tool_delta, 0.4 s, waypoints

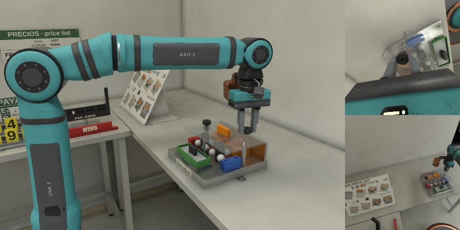R 220 294 727, 0 100 0, -98 0 -20, 30. Camera 446, -1 32 95, 100 3 0

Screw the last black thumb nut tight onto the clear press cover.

R502507518500501500470
